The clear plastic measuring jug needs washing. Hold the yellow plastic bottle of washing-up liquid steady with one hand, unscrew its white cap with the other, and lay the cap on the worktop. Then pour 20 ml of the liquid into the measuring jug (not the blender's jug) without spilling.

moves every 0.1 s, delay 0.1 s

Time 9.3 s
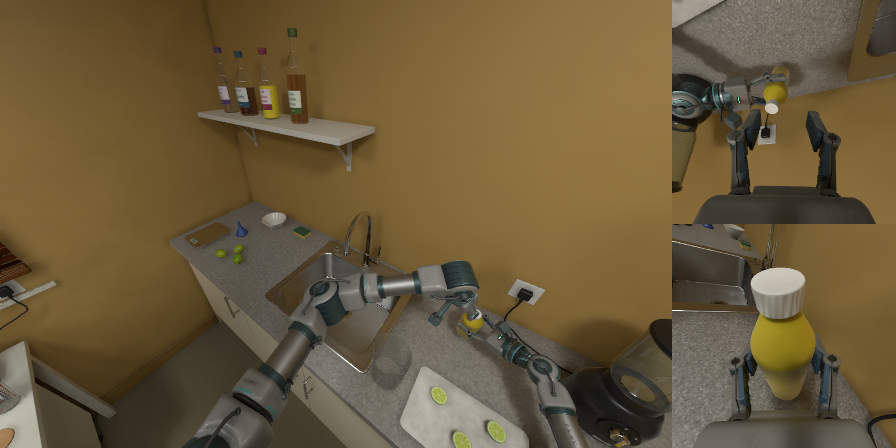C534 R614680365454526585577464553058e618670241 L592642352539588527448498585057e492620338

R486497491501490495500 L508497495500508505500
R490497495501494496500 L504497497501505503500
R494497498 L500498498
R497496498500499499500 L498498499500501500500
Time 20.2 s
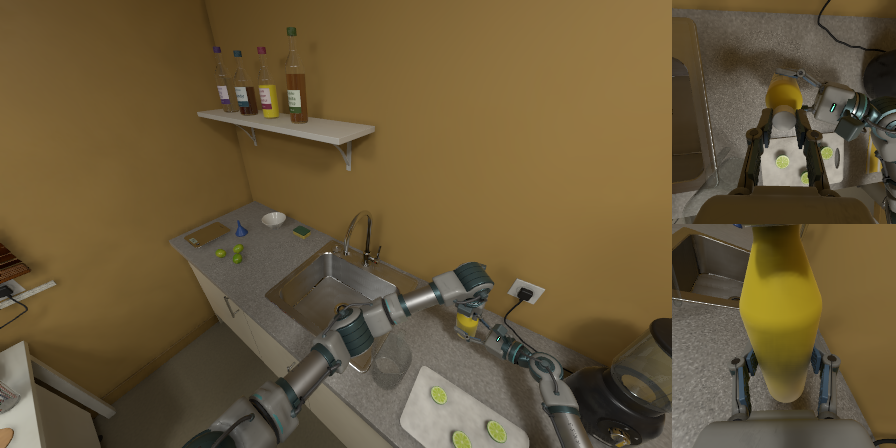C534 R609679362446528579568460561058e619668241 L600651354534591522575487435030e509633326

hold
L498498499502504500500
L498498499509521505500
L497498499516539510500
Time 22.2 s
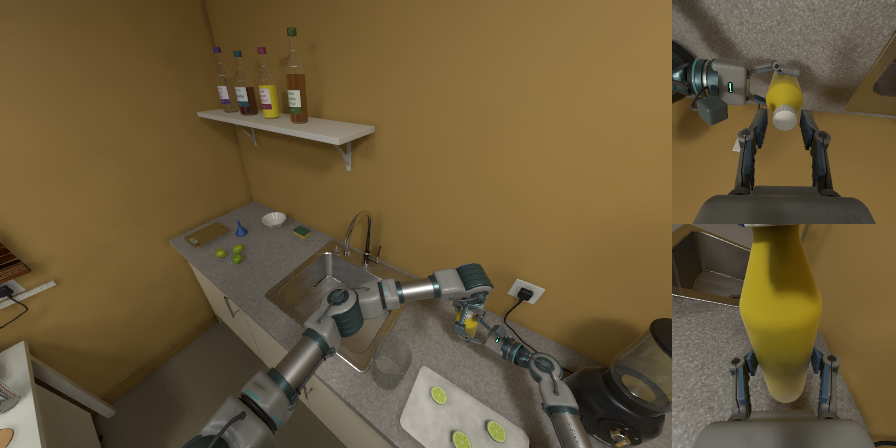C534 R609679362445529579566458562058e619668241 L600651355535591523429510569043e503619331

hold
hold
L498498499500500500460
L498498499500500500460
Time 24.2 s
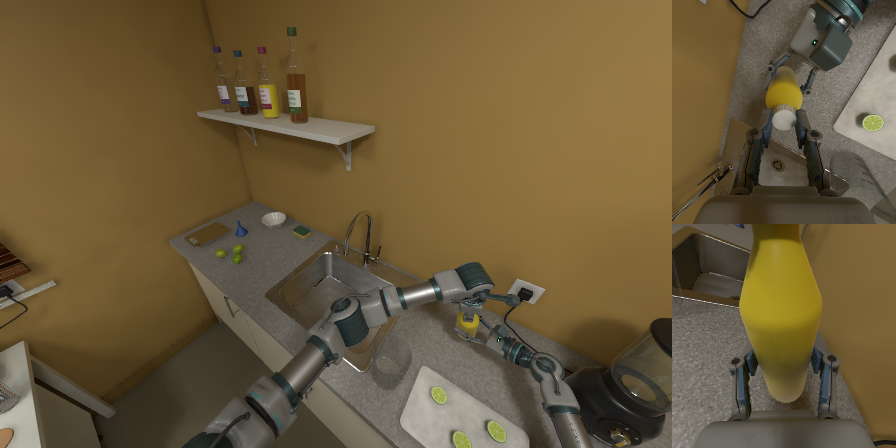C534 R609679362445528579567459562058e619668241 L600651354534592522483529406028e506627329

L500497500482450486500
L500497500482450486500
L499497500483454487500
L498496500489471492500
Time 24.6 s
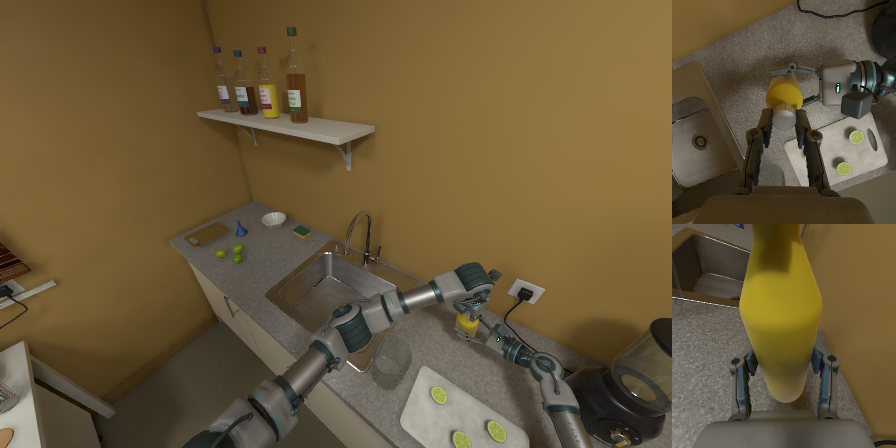C534 R609679362445529578567460562058e619668241 L600651354534591522556499417028e508631327

L498495500
L497493500
L497492499
hold
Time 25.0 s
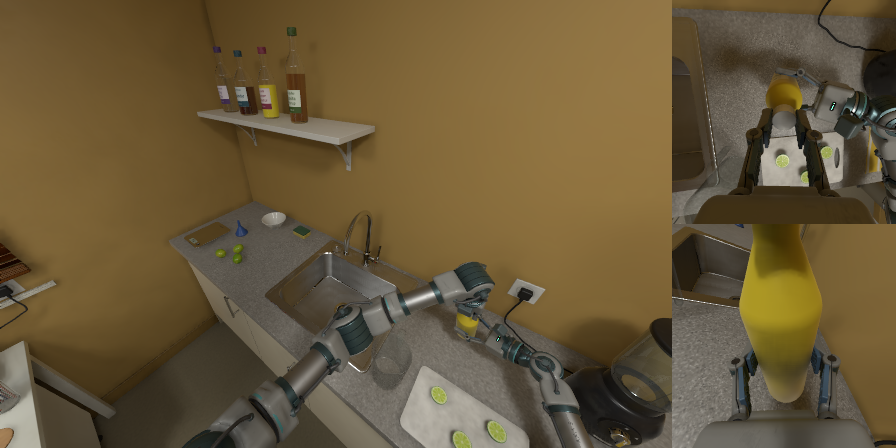C534 R609679362445529578567460562058e619668241 L599650354534591522575487435028e508632327

L498495500
hold
hold
L496492499
L495489498
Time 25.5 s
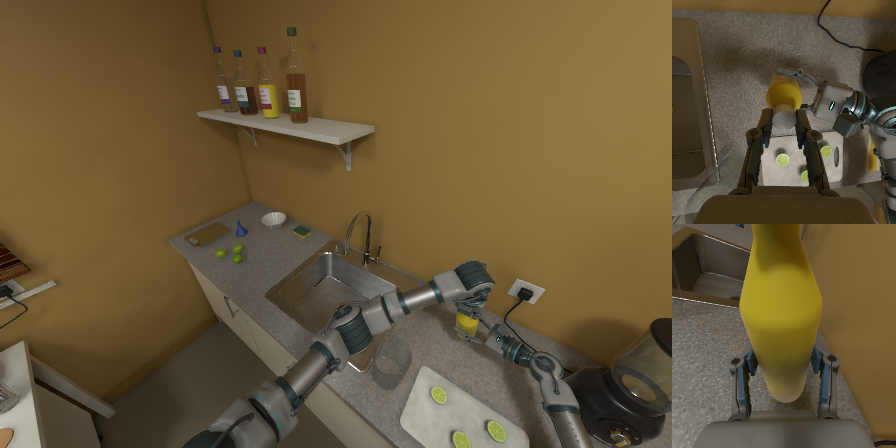C534 R609679362445529578567460562058e619668241 L599649354534591522575487435028e508631327

L496491499501500499500
hold
hold
hold
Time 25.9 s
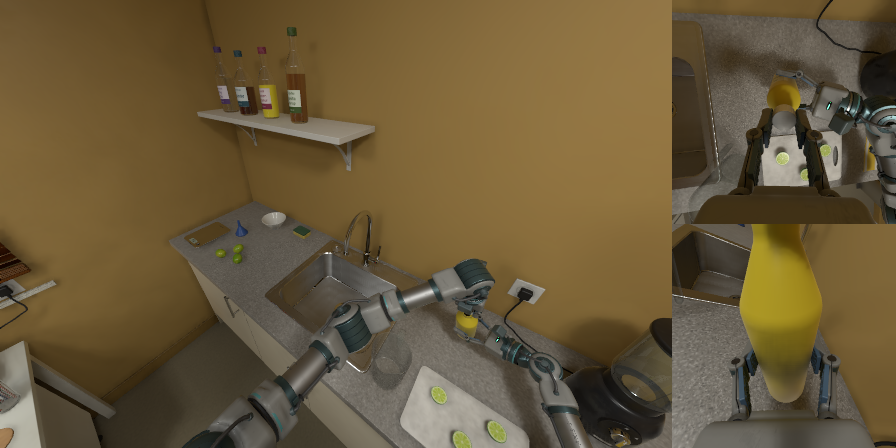C534 R609679362445529579566458562058e619668241 L599647354535591523575487435028e507631327

L496494498
L494489497
L489485498
L484483501499500501500
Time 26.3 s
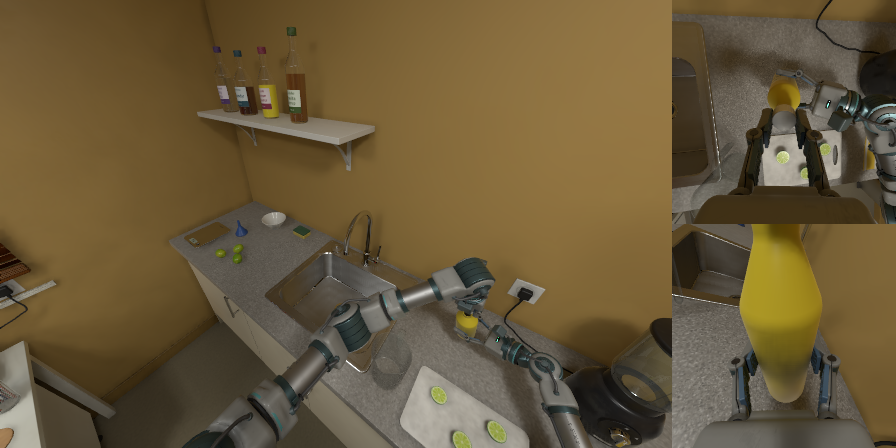C534 R609679362445529579566458562058e619668241 L598645353535591523575487435028e507630328

L476486509498500504500
L470494516497501506500
L468508521496503507500
L470522521496505509500e491507506
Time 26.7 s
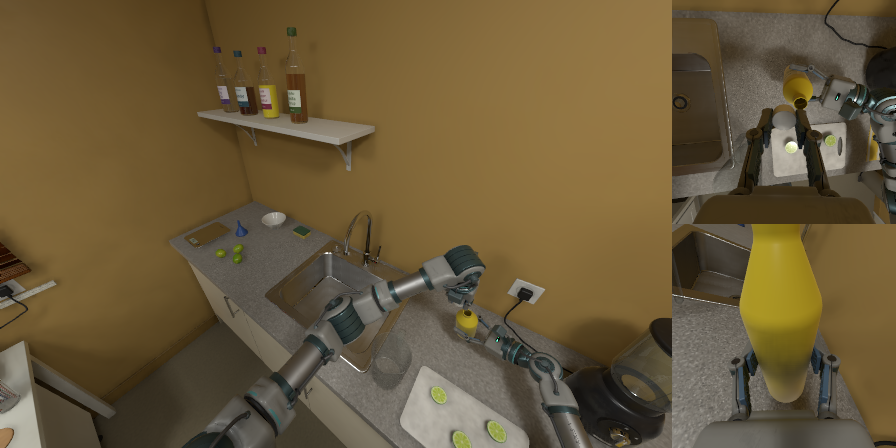C534 R609679362445529579566458562058e619668241 L589640357531593520575489435028e502628332

L476536516497507510500e495514502
L482544510497510510500e498517499
L486549507497512510500e500515498
L487551505497512510500e502514496
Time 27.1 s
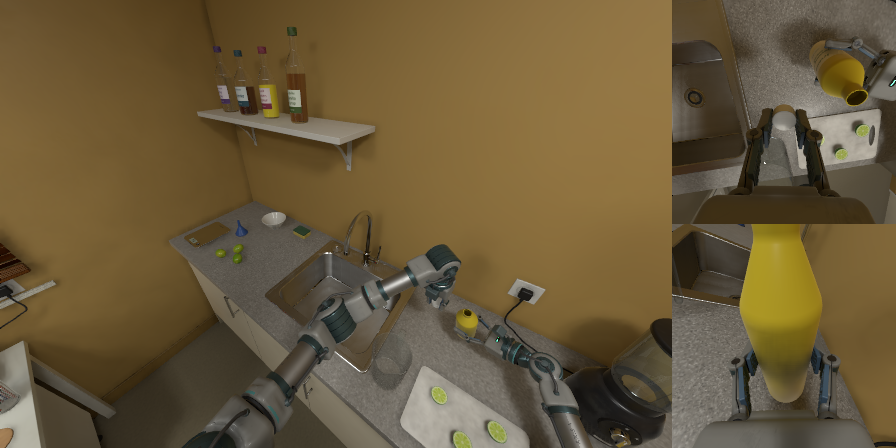C534 R609679362445529579566458562058e620668241 L579655364519597512568495427028e498634333

L486550505497512510500e504512495
L486549505496513509500e507511493
L489546504497514507500
L491541503498515506500
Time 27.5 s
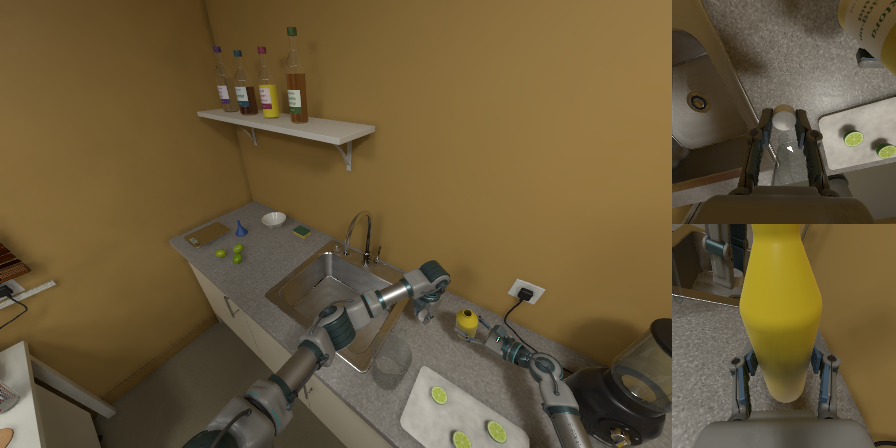C534 R609679362445529579566458562058e620668241 L574678367506600503553499415028e499640332

L493534502499516504500
L495528500500516501500
L497524498500514500500
L498520498500510500500
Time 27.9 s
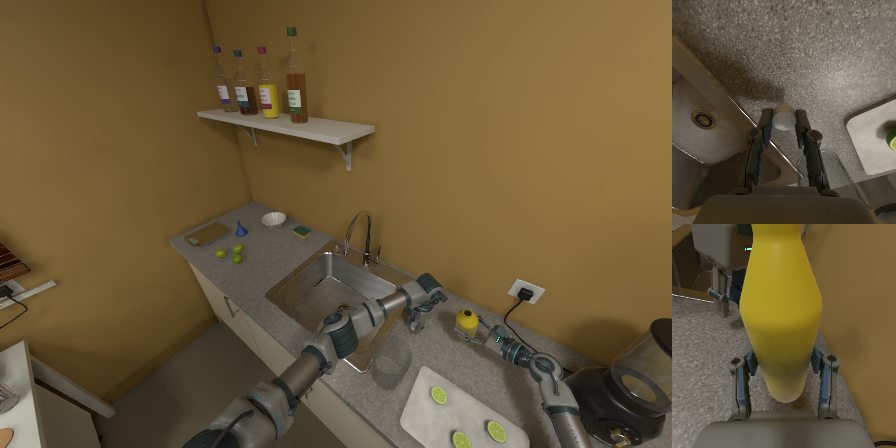C534 R609679362445529579566458562058e619668241 L571695368500600500532500405028e500644329

L498516498500506500500
L498512499
L498507499
L498503498
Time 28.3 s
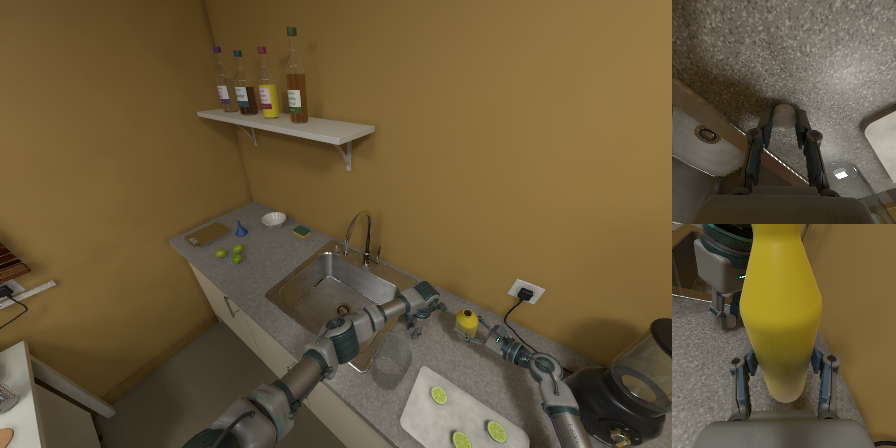C534 R609679362445529579566458562058e619668241 L571703368500600499522499402028e502647328

L497500498501500499500
L497499499500500499530
hold
L498498498500500500500
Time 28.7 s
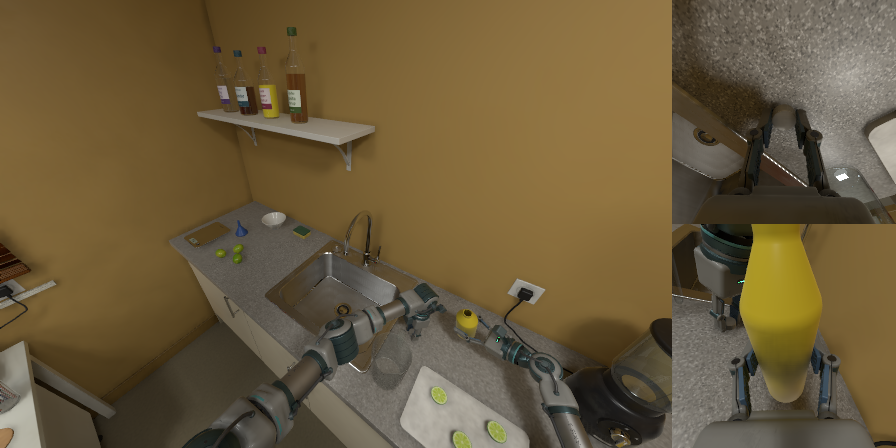C534 R609679362445529579566458562058e619668241 L571705368500600500522500402029e501648328

hold
hold
hold
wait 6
L497497498
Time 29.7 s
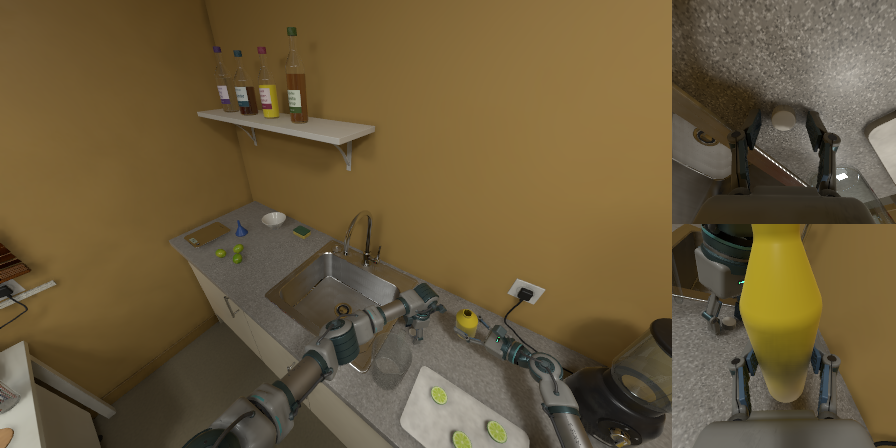C534 R609679362445529579566458562058e619668241 L572705368500600500522500402059e501648327

hold
hold
hold
L497493499
L497487500500501499500
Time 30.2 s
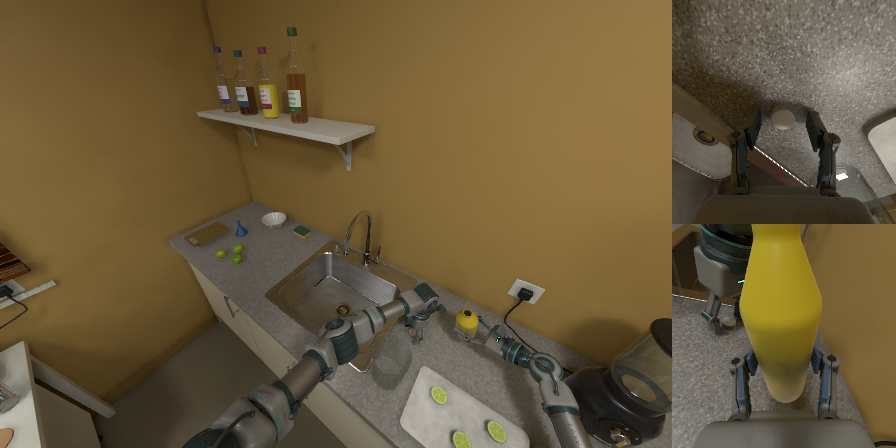C534 R609679362445529579566458562058e619668241 L571705368500600500522500402058e501648328

L494482503499502497500
L491481506497504496509
L487485511495506493500
L484490513493509490519
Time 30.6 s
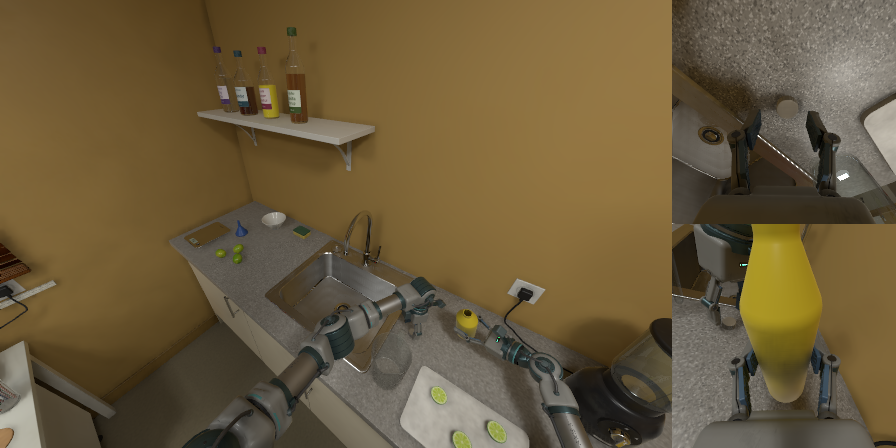C534 R609679362445529579566458562058e619668241 L570699370504600498518497402059e497646331

L481495515492510488500
L480497514492510487510
L479499510493510487500
R498496499 L479499507494510486511
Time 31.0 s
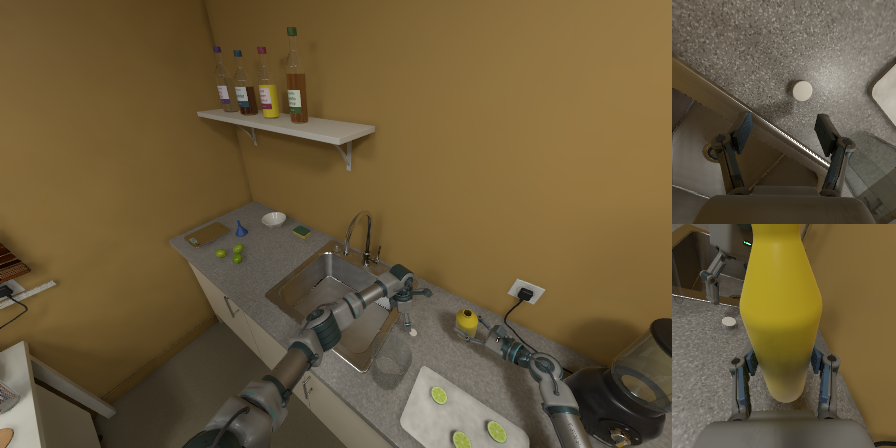C534 R609679362445529578566458562058e619668241 L563696376520597485502485401085e487648335

R494493499502500499500 L478499504494510486500e480513503
R489489498504500497500 L477499500494510486500
R481482497506499494500 L477499496494510485500
R473474497508497492500 L477499494495510485500
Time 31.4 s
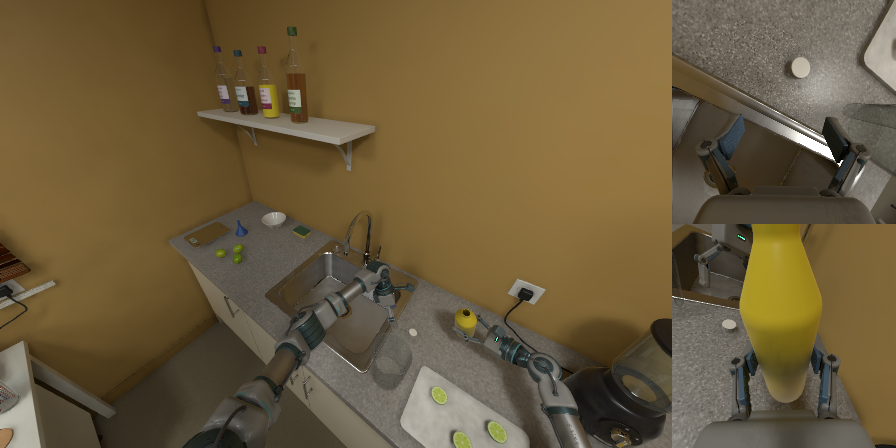C534 R607677361446528579566455561058e620669239 L554696378537589473483478404096e476654337

R466468496511497490500 L476499490496509485500
R462465496513497489500 L476498487496508484500
R460466496513496488500 L475498483496508484500
R460469496513496488500 L474499480496508484500
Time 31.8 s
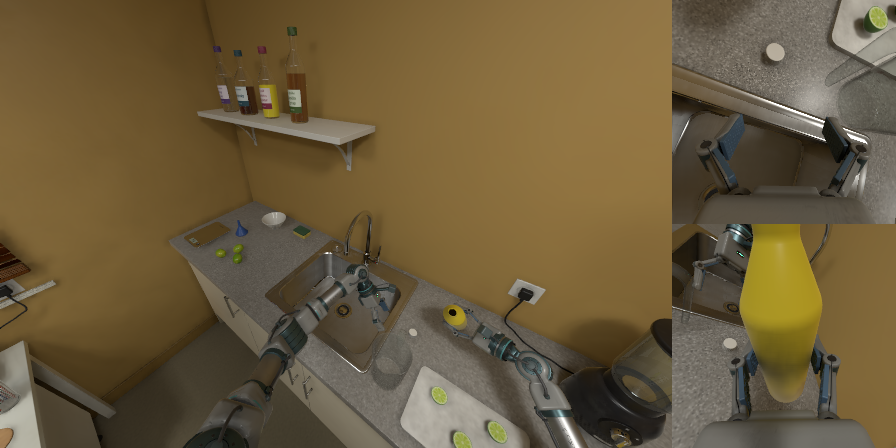C534 R594665360446523581556437554058e621669237 L545696375552576462465479409096e462663336

R460476496514496488500 L474499477496508483500
R460484496514496488500 L474498474496508483500
R461492495513496488500 L474498470497507483500
R461498495513497489500 L474499467497506483500e472525476
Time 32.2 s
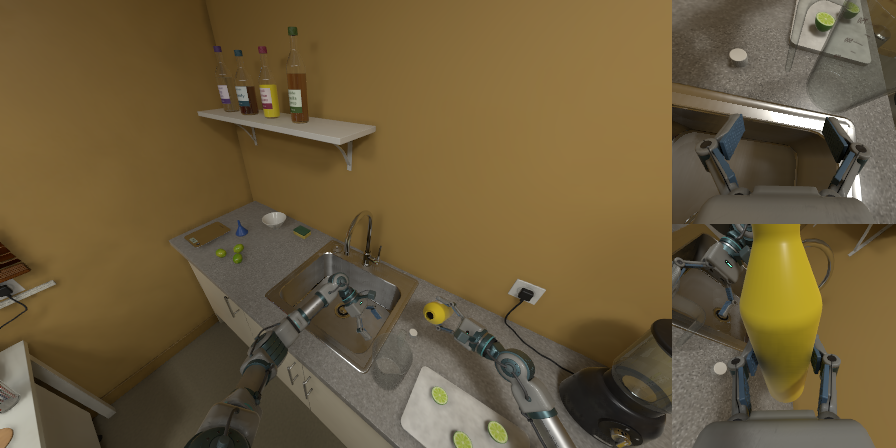C534 R577656359445516582540418542058e621669238 L534696366565560452450486415096e447672330

R465501496512497490500 L476499468497506484500
R471501496510497491500 L479499472498505486500
R480499497507498494500 L486498479498503490500
R487500497504499496500 L492498486498502494500
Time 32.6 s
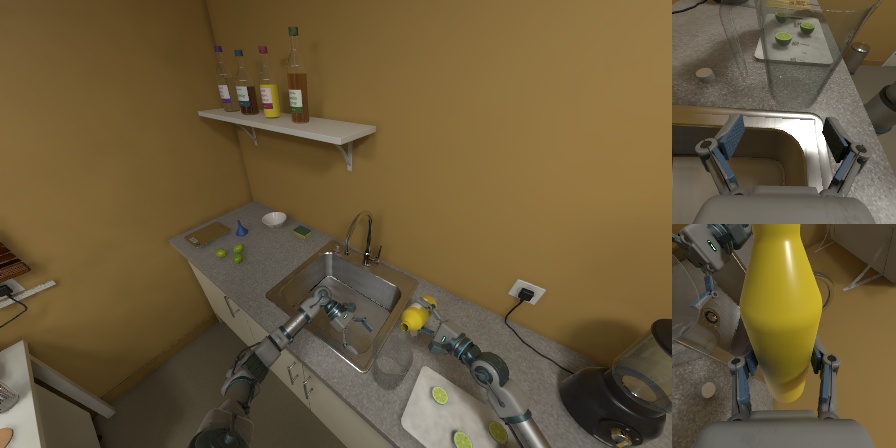C534 R562656357443509582524407528058e617673239 L524696353573542446441498419096e435682319

L497499492
R499498498
hold
hold
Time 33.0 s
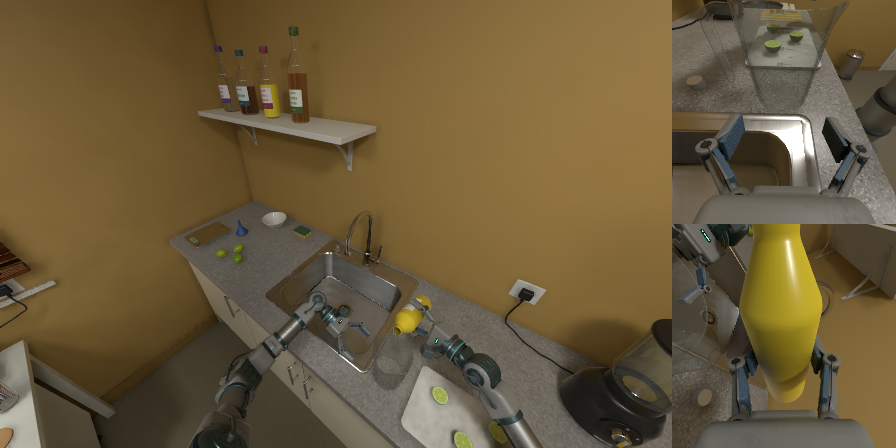C534 R559656357443509582521405525058e616674240 L522696349574537444440500420096e432683316

hold
hold
R502497497 L502499498
L503499498
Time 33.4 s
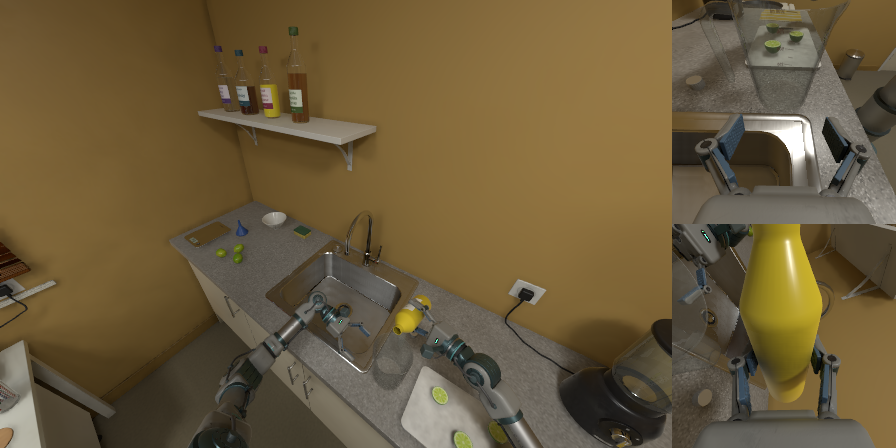C534 R559656357443509582521405525058e616674240 L522696349574537444440500420096e432683316

hold
R500498498
hold
R500498498
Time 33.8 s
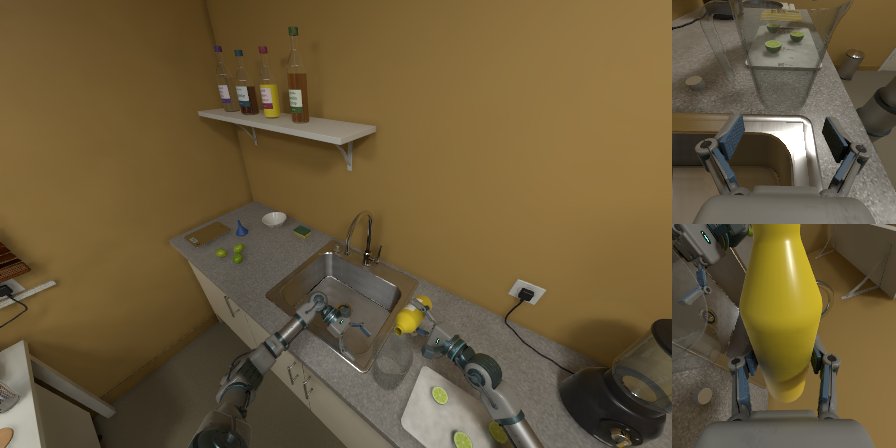C534 R559656357443509582521405525058e616674240 L522696349574537444440500420096e433683317

R500498498501500499500
R501499498502500498500
R501501499503500497500
R501502499504500496500
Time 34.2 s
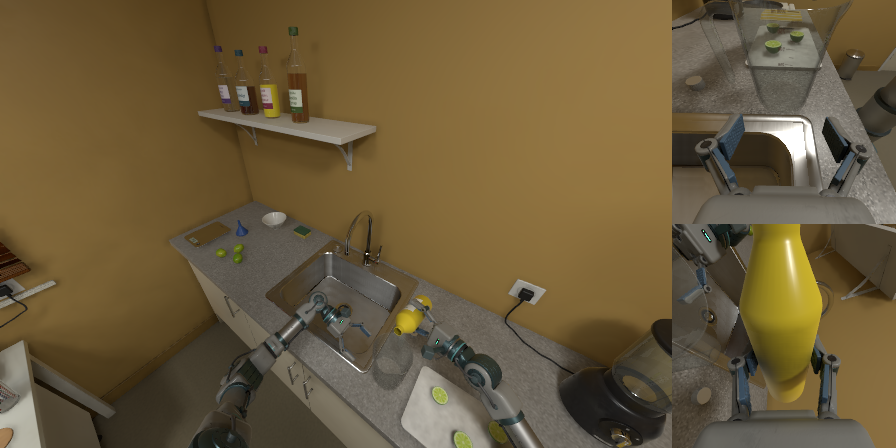C534 R559657357443508582520405523058e617674239 L522696349574537444440500420096e433683317

R500501499505500496500
R500499499505500496500
R500498499505500496500
R500497498504500497500
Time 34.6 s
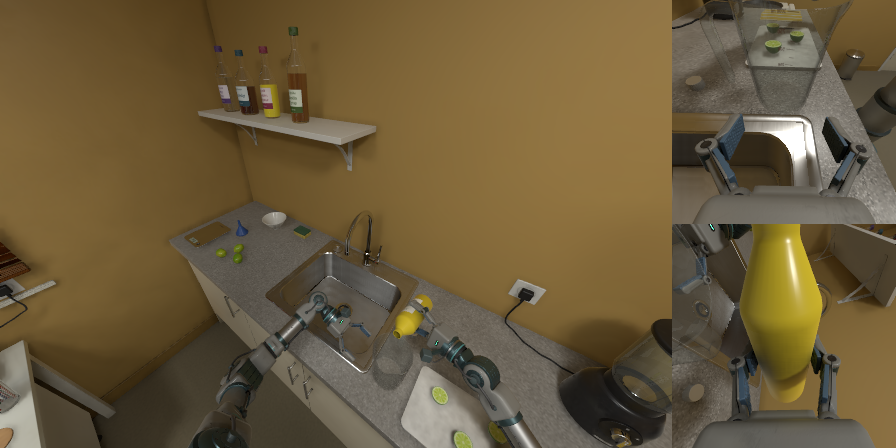C534 R560658357444506582514402517058e616675239 L522696349574537444440500420096e433683317

R500498498502500498500
hold
hold
hold
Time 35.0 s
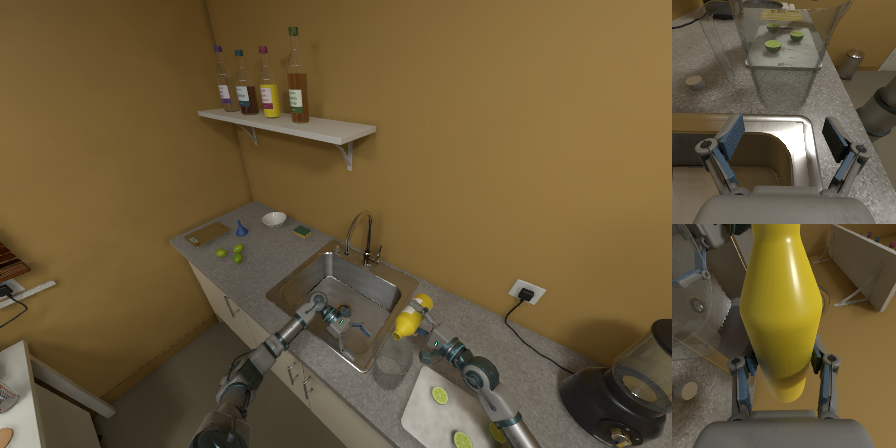C534 R560658357444505582511402514058e616675239 L522696349574537444440500420096e433683317

R500497498
hold
hold
hold
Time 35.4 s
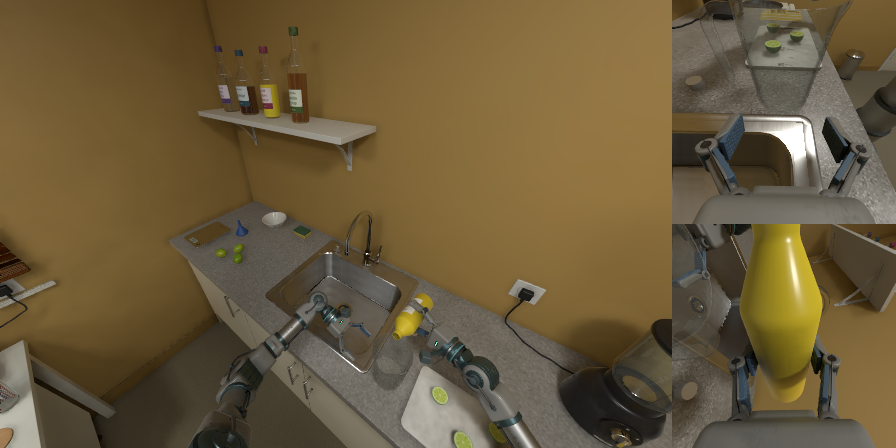C534 R560658357444505582511402514058e617675239 L522696349574537444440500420096e433683317

hold
hold
R500497498502500499500
R500497498503500498500
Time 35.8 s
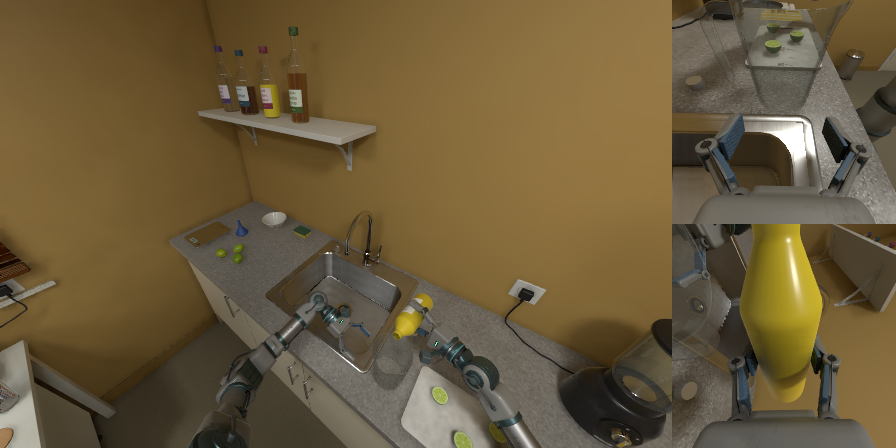C534 R560658357444505582511402514058e617675239 L522696349574537444440500420096e433683317

hold
hold
hold
hold
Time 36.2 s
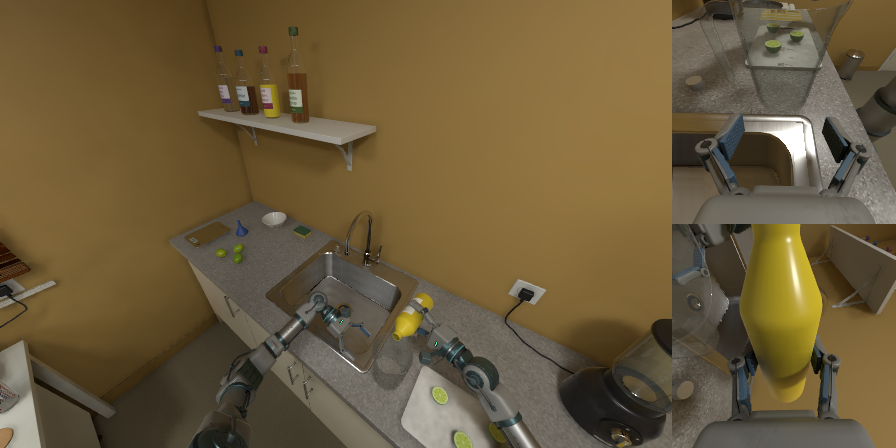C534 R560658357444504583509401511058e617675239 L522696349574537444440500420096e433683317

hold
hold
hold
R500498498501500499500
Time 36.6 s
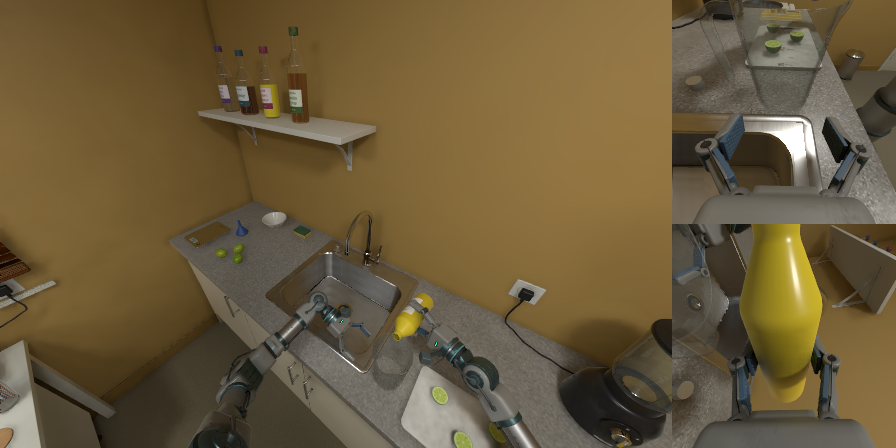C534 R560658357444504583509401511058e617675239 L522696349574537444440500420096e433683317

R500498498502500498500
hold
hold
hold
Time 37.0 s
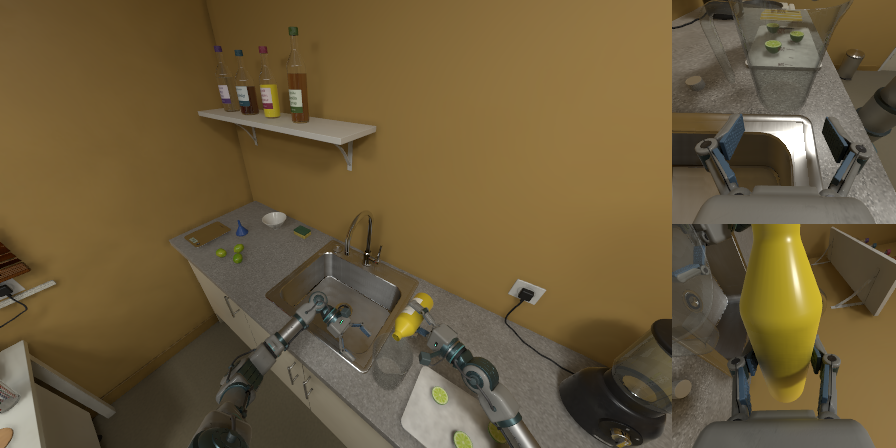C534 R560658357444504583508401510058e617675239 L522696349574537444440500420096e433683317

R500497498
hold
hold
hold
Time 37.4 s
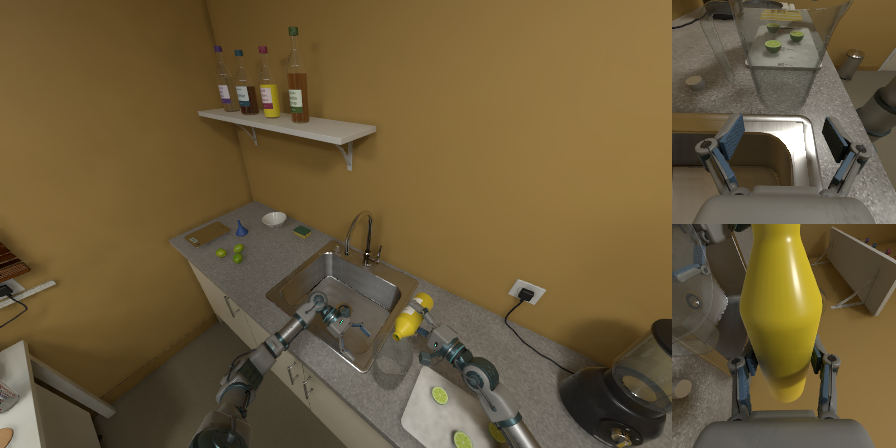C534 R560658357444504583508401510058e617675239 L522696349574537444440500420096e433683317

R500497498501500499500
R500497498502500498500
hold
R500498498501500500500
